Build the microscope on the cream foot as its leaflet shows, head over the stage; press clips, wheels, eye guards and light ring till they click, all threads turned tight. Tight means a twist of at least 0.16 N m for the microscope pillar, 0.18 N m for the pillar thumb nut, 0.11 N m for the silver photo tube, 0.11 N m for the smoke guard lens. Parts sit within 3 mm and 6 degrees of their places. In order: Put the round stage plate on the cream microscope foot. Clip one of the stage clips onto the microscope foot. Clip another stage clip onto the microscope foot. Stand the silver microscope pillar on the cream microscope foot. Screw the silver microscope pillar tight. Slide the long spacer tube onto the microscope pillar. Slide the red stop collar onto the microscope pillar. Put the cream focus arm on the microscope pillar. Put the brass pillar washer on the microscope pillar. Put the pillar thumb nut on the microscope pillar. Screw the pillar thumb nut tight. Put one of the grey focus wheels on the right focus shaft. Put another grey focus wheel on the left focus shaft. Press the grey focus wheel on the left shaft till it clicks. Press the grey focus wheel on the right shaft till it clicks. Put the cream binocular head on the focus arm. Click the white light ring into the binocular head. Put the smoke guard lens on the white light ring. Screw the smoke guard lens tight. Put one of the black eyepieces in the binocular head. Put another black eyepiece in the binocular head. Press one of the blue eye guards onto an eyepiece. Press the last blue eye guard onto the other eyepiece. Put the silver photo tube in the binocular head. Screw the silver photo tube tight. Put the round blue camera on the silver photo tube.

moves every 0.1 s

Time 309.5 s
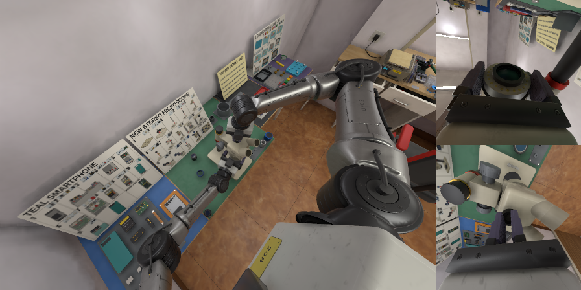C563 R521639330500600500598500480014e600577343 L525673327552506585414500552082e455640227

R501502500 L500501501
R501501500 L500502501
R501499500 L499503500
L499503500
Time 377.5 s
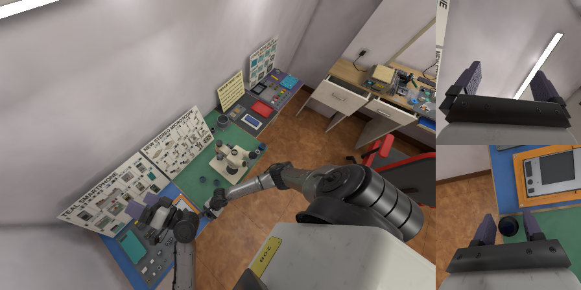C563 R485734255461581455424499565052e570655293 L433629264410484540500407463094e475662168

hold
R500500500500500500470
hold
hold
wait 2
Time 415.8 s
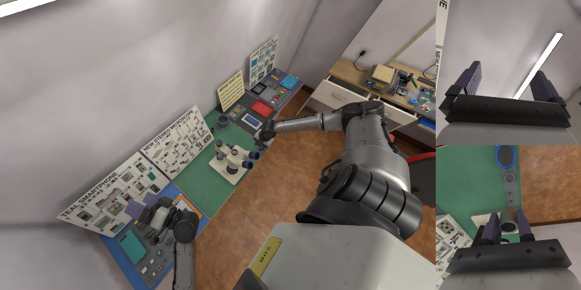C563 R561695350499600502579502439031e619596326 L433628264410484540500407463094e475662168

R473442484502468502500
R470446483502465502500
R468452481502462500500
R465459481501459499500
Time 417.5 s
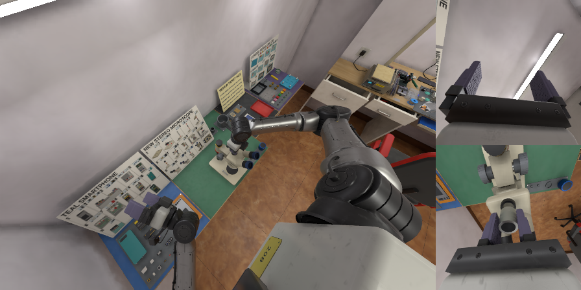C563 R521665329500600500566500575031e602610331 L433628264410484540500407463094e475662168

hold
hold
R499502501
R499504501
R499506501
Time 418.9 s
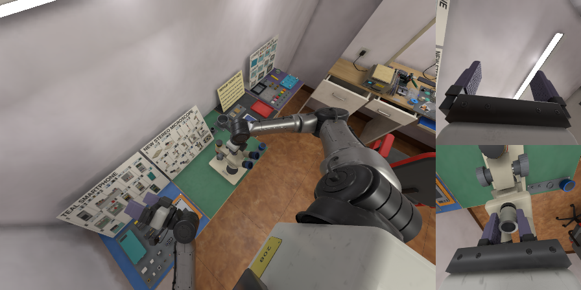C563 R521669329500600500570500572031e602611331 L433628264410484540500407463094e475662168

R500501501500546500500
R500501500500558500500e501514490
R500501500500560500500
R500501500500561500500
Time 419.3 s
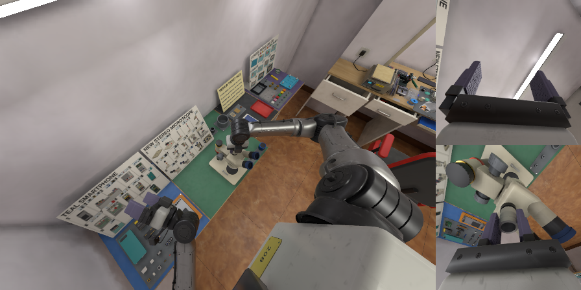C563 R521669329500600500600500499031e602616327 L433628264410484540500407463094e475662168

R500501500500561500500e500518487
R500501500500561500500
R500501500500560499500
R500501500500560499500e497523481
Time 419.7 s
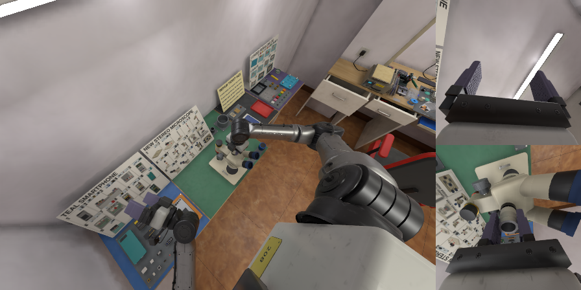C563 R521669329500600500564500423031e602623322 L433628264410484540500407463094e475662168

R500501500500561500500
R500501500500561500500
R500501500500560500500
R500501500500561500500e490529472
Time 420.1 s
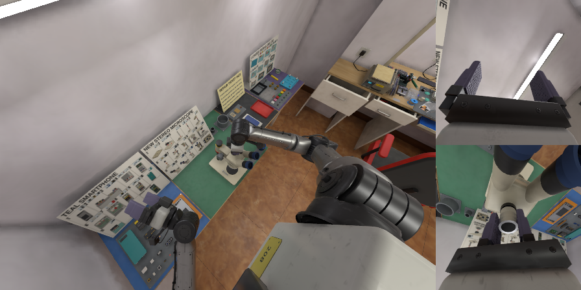C563 R521669329500600500483500401031e600633313 L433629264410484540500407463094e475662168

R500501500500561500500
R500501500500560500500e487526474
R500501500500558500500e493513487
R500501500500557500500e496506494
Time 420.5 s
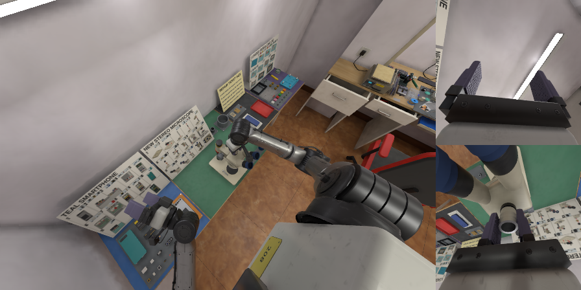C563 R521669329500600500415500448031e596643303 L433628264410484540500407463094e475662168

R500501500500557500500e499500499
R500501500500558500500e499501498
R500501500500558500500e499500500
R500501500500558499500e498502499
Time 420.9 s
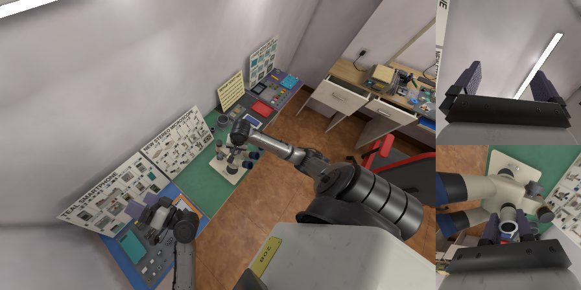C563 R521669329500600500404500527031e596643303 L433628264410484540500407463094e475662168

R500501500500558499500e499501500
R500501500500558500500e500499502
R500501500500557500500e499500499
R500501500500558500500
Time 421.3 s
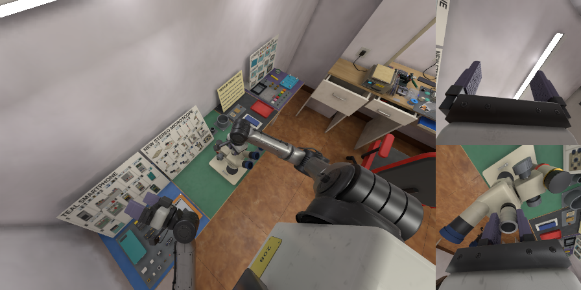C563 R521669329500600500455500589031e595644302 L433628264410484540500407463094e475662168

R500501500500560499500e481521474
R500501500500549500510
R500501500500530500508
R500501500500514500500
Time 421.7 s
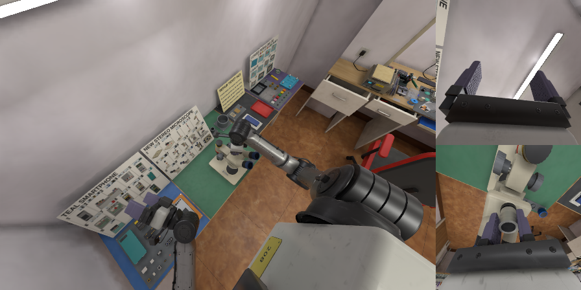C563 R521669329500600500512500599031e589651293 L433629264410484540500407463094e475662168

hold
hold
hold
hold
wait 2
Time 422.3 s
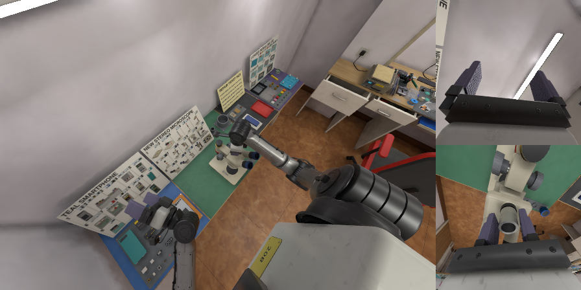C563 R521670329500600500514500599039e588651292 L433629264410484540500407463094e475662168

R500500500500475500500
R499500500500451500500e521478530
R500499501500439500500
R500499501500438500500
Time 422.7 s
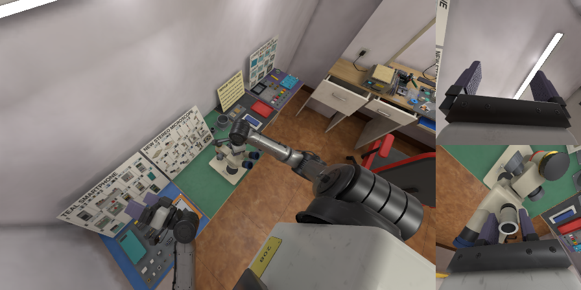C563 R521669329500600500460500592039e594644302 L433628264410484540500407463094e475662168

R500500500500438500500
R501500500499438500500
R501500500499438500500
R500500500499439501500
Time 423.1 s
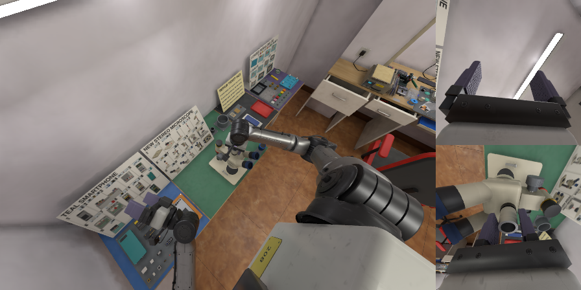C563 R521669329500600500407500537039e600633314 L433628264410484540500407463094e475662168

R499500500500439501500
R500499500500439500500
R500499500500439500500
R500500500500438500500
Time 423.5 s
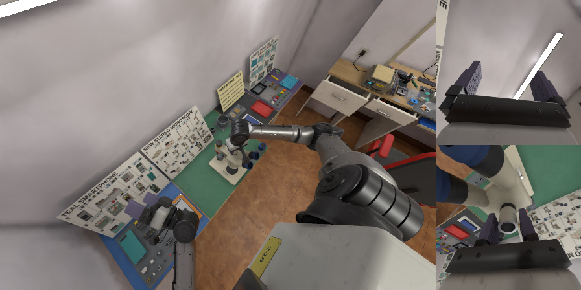C563 R521669329500600500418500443039e602622323 L433628264410484540500407463094e475662168

R500500500500438500500
R500500500499438500500
R500500500499439500500
R500500500500439500500
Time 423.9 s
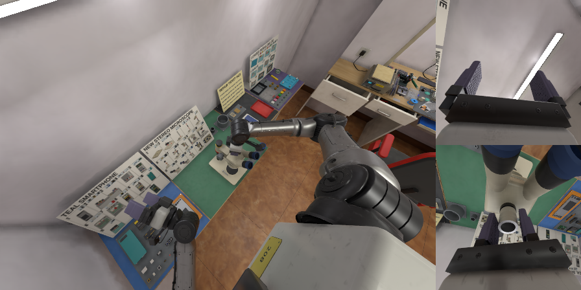C563 R521669329500600500492500400039e602615328 L433628264410484540500407463094e475662168

R500500500500438500500
R500500500500438500500
R500500501500439500500
R500500500500439500500
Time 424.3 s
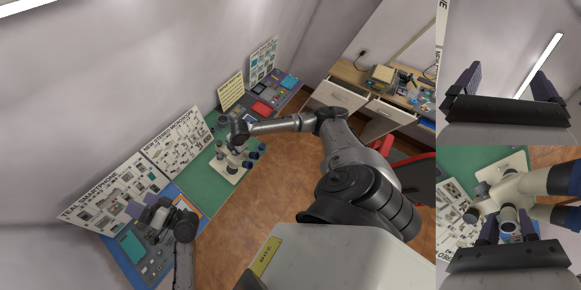C563 R521669329500600500571500430039e601610332 L433628264410484540500407463094e475662168

R500500500500438500500
R500500500500438500500
R500499500500439500500
R500499500500439500500
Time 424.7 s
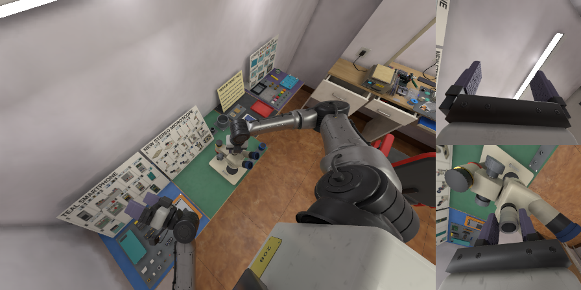C563 R521669329500600500599500511039e600606334 L433628264410484540500407463094e475662168

R500500500499438500500
R500500500499438500500
R500500500500438500500
R500500500500442501486
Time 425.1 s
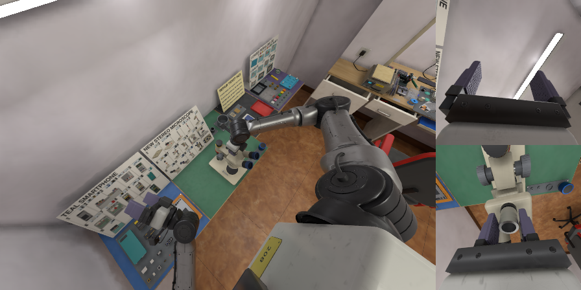C563 R521669329500600500564500577039e599603336 L433628264410484540500407463094e475662168

R500500500500459500500
hold
R500500500500516500500
R500500500500544500500
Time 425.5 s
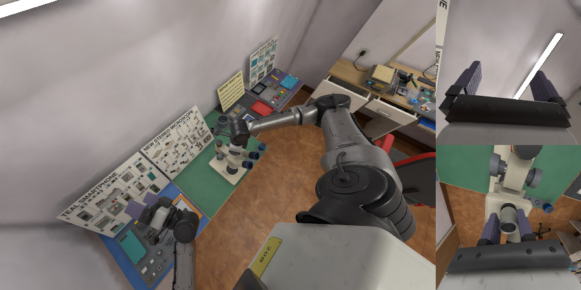C563 R521669329500600500531500595032e599602337 L433628264410484540500407463094e475662168

R500500500500558500500
R500500500500561500500
R500500499500562500500
R500500499500561500500
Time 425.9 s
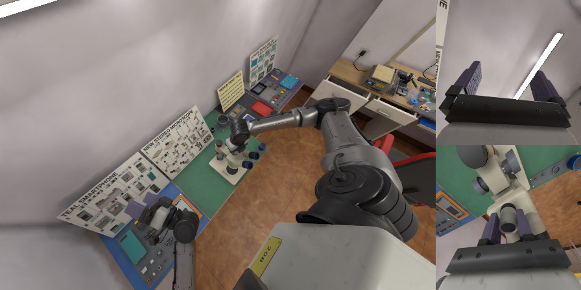C563 R521669329500600500592500540031e600605335 L433628264410484540500407463094e475662168

R500500499500561500500
R500500499500561500500
R500500499500561500500
R499500499500561499500
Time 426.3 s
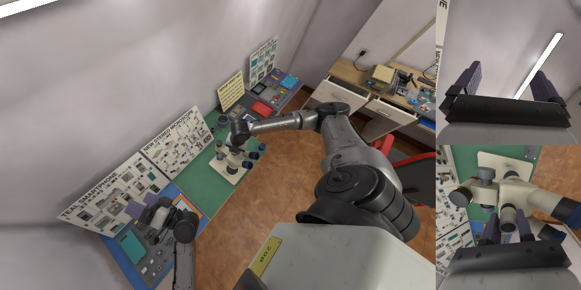C563 R521669329500600500590500455031e601608333 L433628264410484540500407463094e475662168

R499500499500561499500
R499500499500561500500e502514491
R499500499500561500500
R499501500500561500500
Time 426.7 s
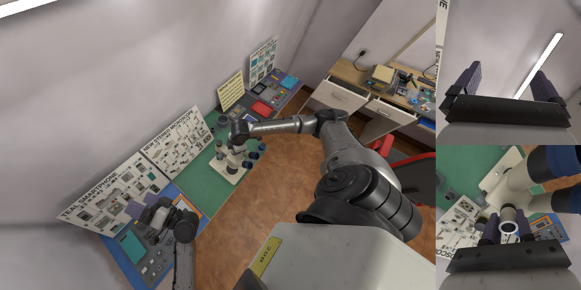C563 R521669329500600500534500406031e602613330 L433628264410484540500407463094e475662168

R499501500500561500500
R499501500500561500500
R499501500500561500500
R499501500500561500500
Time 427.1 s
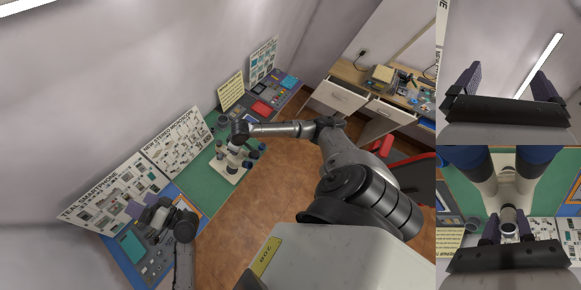C563 R521669329500600500441500419031e602619325 L433628264410484540500407463094e475662168

R499501500500562500500
R499501501500561500500
R499501501500561500500
R499501501501561500500e495527477
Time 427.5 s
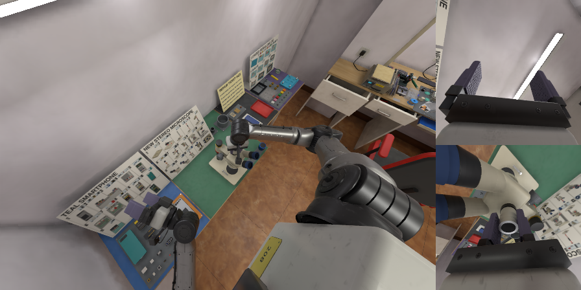C563 R521669329500600500400500494031e602627319 L433628264410484540500407463094e475662168

R499501501501561500500
R499501501500562500500
R500501501500561500500
R500501501500561500500
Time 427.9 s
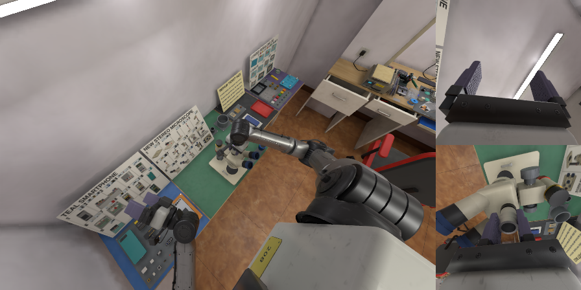C563 R521669329500600500431500573031e598639308 L433628264410484540500407463094e475662168

R500501501500561500500
R500501500500558500510
R500501500500541500508
R500501500500522500500
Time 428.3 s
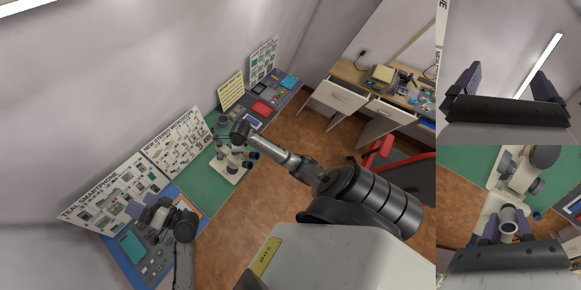C563 R521670329500600500501500600031e591649295 L433628264410484540500407463094e475662168

R500501500500508499500
hold
hold
R500499500
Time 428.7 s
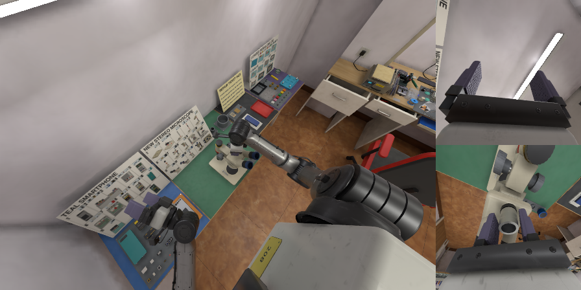C563 R521670329501600500508500600039e589650294 L433628264410484540500407463094e475662168

hold
hold
hold
R500500500500476501500e513488516
R500500500500451501500
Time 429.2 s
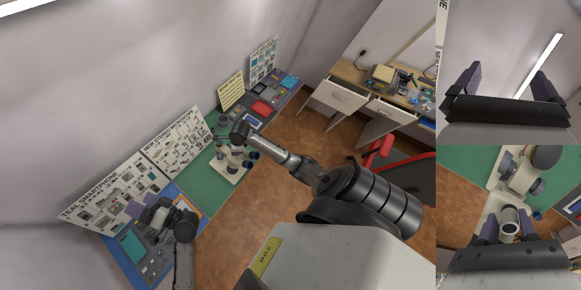C563 R521670329500600500486500599039e591649296 L433628263410484540500407463094e475662168

R501499502500440500500
R500500501500439500500
R499500499500439500500
R501500499500439500500
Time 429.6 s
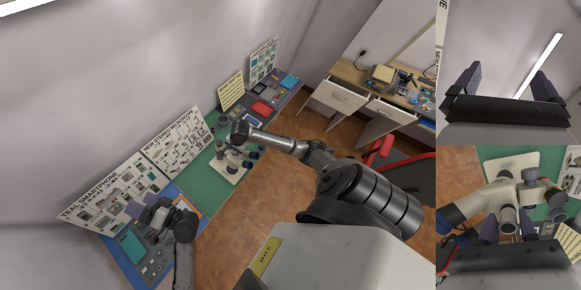C563 R521669329500600501415500553039e599637310 L433628264410484540500407463094e475662168

R500500500499439500500
R500500500499439500500
R500500500500439500500
R500499500500439500500
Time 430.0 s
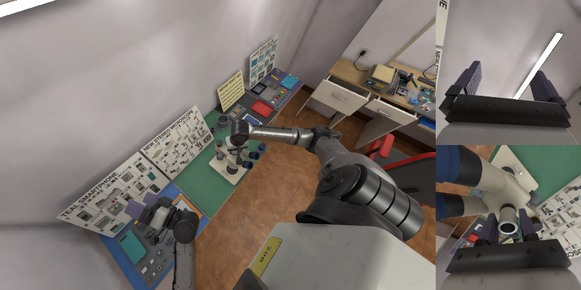C563 R521670329500600501405500469039e602626320 L433628264410484540500407463094e475662168

R500500500499439500500
R500500500499439500500
R500500500500439500500
R500499500500439500500
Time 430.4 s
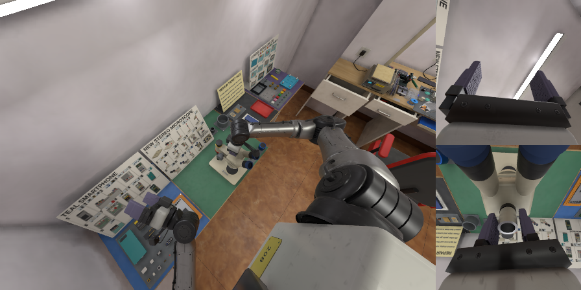C563 R521669329500600500463500407039e602618326 L433628264410484540500407463094e475662168

R500500501500439500500
R500500501500439500500
R500500500499439500500
R500500500499439500500
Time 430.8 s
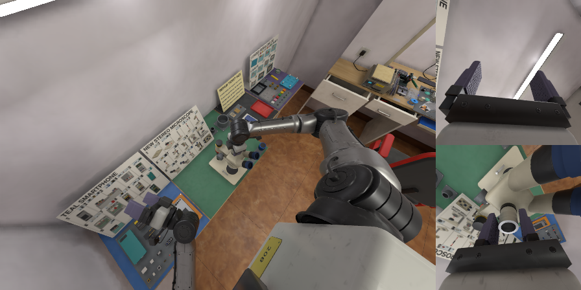C563 R521669329500600500537500407039e601612331 L433628264410484540500407463094e475662168

R500500500500439500500
R500500500500439500500
R500499500500439500500
R500500500500439500500
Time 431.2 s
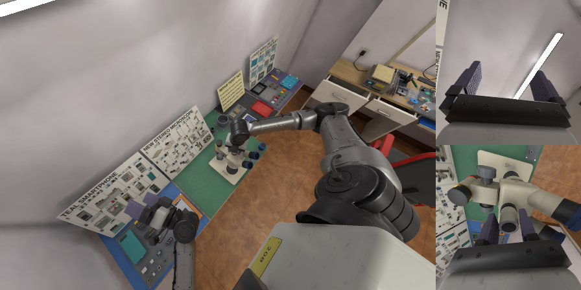C563 R521669329500600500595500469039e601608333 L433628264410484540500407463094e475662168

R500500500500439500500
R500500500500439500500
R500499500499439500500
R500500500499439500500
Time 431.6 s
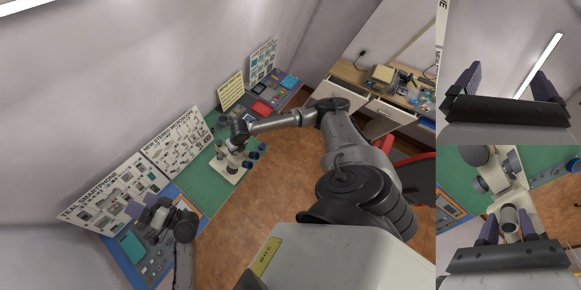C563 R521669329501600500579500562039e600604335 L433628264410484540500407463094e475662168

R500500500500439500500
R500500500500443501486
R500500500500460500500
hold
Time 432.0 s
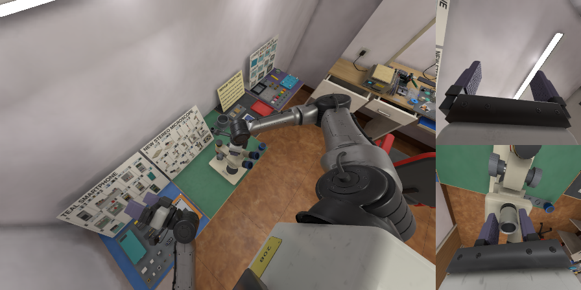C563 R521670329500600500523500597036e599602337 L433628264410484540500407463094e475662168

R500500500500516500500
R500500500500544500500
R500500500500558500500
R500500500500561500500
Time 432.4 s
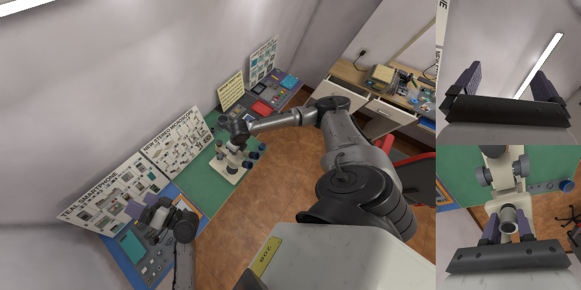C563 R521670329500600500574500567031e599603336 L433628264410484540500407463094e475662168

R500500500500561500500
R500500500500561500500
R500500499500561500500
R500500499500561500500
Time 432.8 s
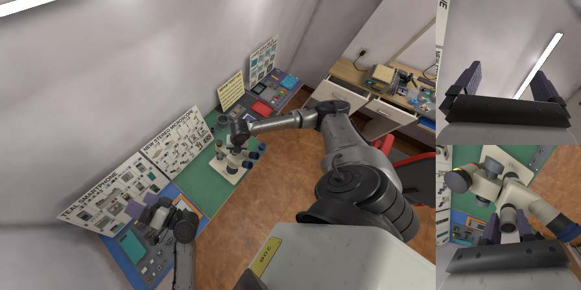C563 R521670329500600500599500487031e601606334 L433628264410484540500407463094e475662168

R500500500500561500500
R500500500500561500500
R499500500500561499500
R499500499500561499500
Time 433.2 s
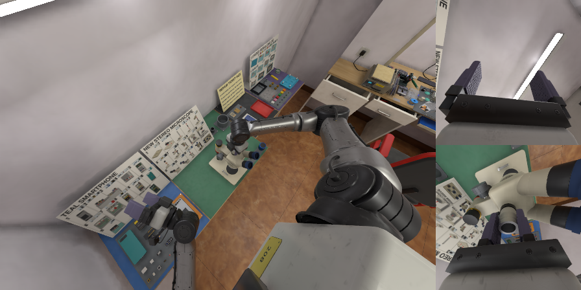C563 R521670329500600500554500416031e601610332 L433628264410484540500407463094e475662168

R499500499500562500500
R499500500500562500500e502515489
R499500500500561500500
R499500500500561500500
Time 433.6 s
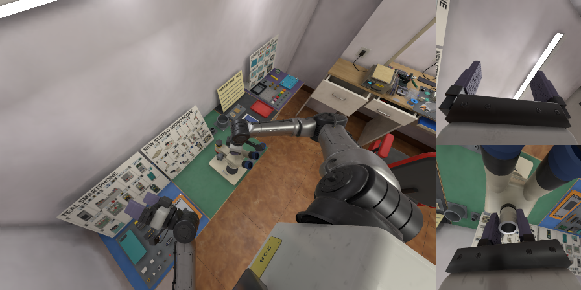C563 R521670329500600500469500405031e602615328 L433629264410484540500407463094e475662168

R499500500500561500500
R499500500500561500500
R499500500500561500500
R499500500500561500500
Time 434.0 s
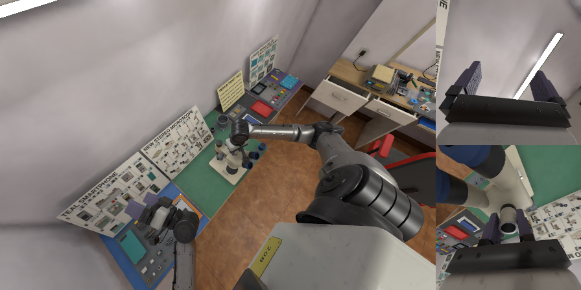C563 R521670329500600500407500462031e602622323 L433629264410484540500407463094e475662168

R499500500500561500500
R499500500500561500500
R499500500500561500500
R500500500500561500500
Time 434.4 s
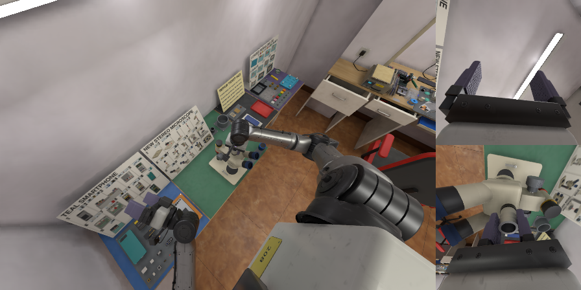C563 R521670329500600500411500546031e601632314 L433629264410484540500407463094e475662168

R500500500500561500500
R499500500500561500500
R499500500500561500500
R500500500500558500510
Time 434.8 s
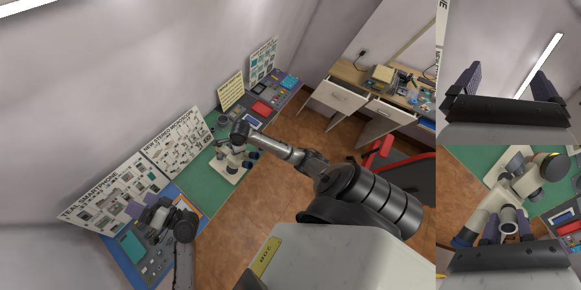C563 R521670329500600500479500598031e595644302 L433629264410484540500407463094e475662168

R500500500500541500508
R500500500500521500500
R500500500500508500500
hold
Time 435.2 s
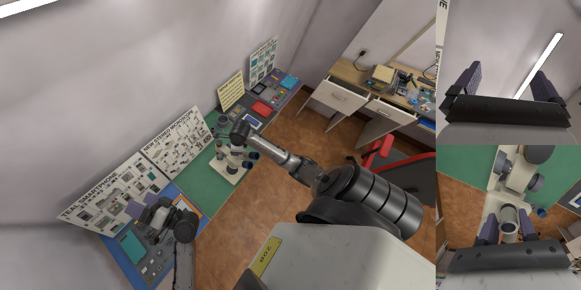C563 R521670329500600500508500600039e591649295 L433629264410484540500407463094e475662168

hold
hold
hold
R500500500500477500500
R500500500500454500500e518478528
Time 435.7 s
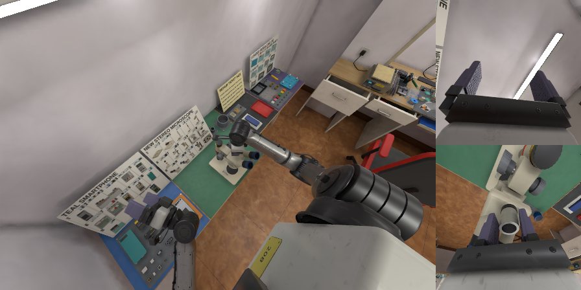C563 R521670329500600500497500600039e592648297 L433629263410484540500407463094e475662168

R500499501500443500500e525463543
R500499501500442500500e521461543
R500500500500442500500
R500501499499442500500
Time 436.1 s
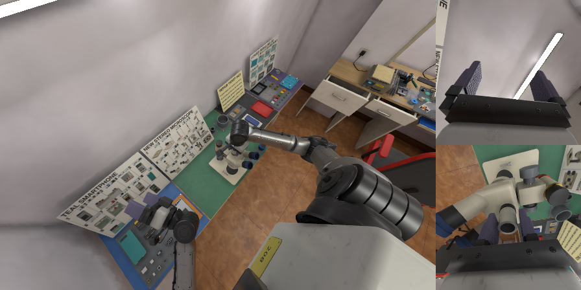C563 R521670329500600501419500558039e600634312 L433628264410484540500407463094e475662168

R500500499499443500500
R500499501500443500500
R500499501500443500500
R500500500499443500500
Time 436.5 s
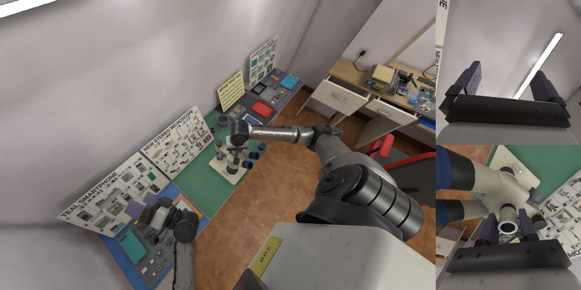C563 R521670329500600501402500481039e602624321 L433628264410484540500407463094e475662168

R500500500499443500500
R500500500500445500486
R500500500500461500500
hold
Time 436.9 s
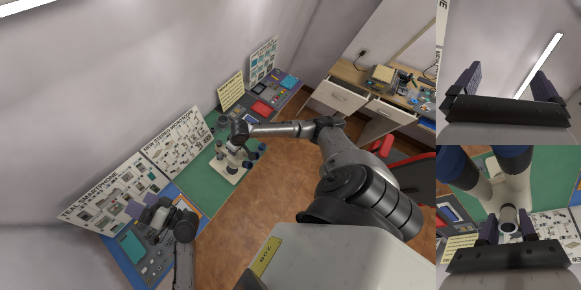C563 R521670329500600500434500425039e602618326 L433628264410484540500407463094e475662168

R500500500500516500500
R500500500500543500500
R500500499500556500500
R500500499500559500500
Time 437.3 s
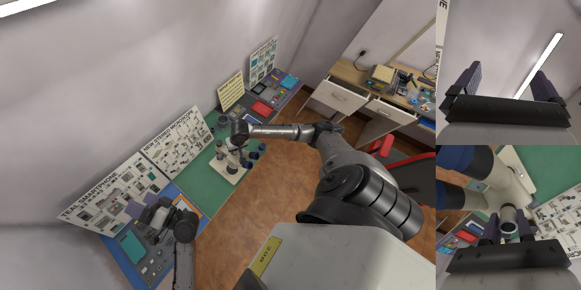C563 R521670330500600500403500475031e602622323 L433628264410484540500407463094e475662168

R500500499500559500500
R500500499500559500500
R499500499500560500500
R499500499500560500500
